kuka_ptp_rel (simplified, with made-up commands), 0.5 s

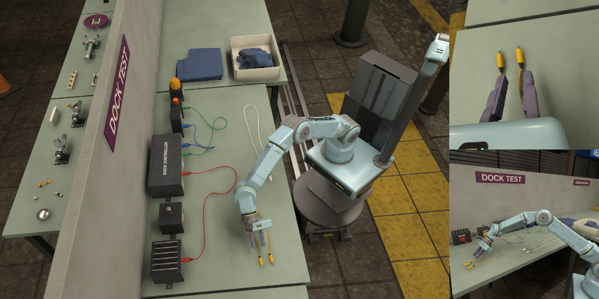R joints 7 52 18 67 34 53 74, 771 161 46, 35 72 -60, 89 -45 -1, 25. Torso joints 387. Base. Camera 1162 559 1297, -37 -52 -77, -78 62 -5

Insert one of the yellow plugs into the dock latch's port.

PTP_REL {A1 -1.60, A2 3.80, A3 0.70, A4 -2.20, A5 0.43, A6 -1.36, A7 -1.59}
